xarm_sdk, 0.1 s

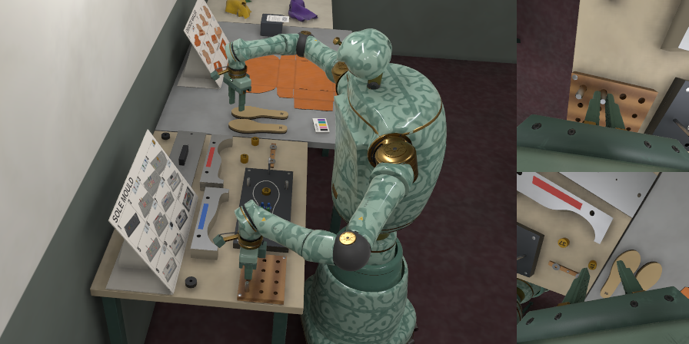R 433 -418 169, 0 0 -100, 48 -88 0, 50. L 470 294 48, 0 0 -100, -21 -98 0, 10. Base. Camera 632 1392 1262, -13 -78 -61, -99 13 4
right.set_servo_cartesian([432.5, -417.9, 169.0, -179.9, -0.1, 28.8])
right.set_gripper_position(388)
left.set_servo_cartesian([470.3, 293.9, 47.8, -179.8, -0.2, -12.1])
left.set_gripper_position(81)
base.move(0.0, 0.0, 0.0)

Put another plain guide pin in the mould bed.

right.set_servo_cartesian([432.5, -418.0, 168.9, -179.9, -0.1, 28.7])
left.set_servo_cartesian([470.7, 293.8, 49.3, -179.8, -0.3, -12.0])
left.set_gripper_position(3)
base.move(0.2, -0.1, 0.0)
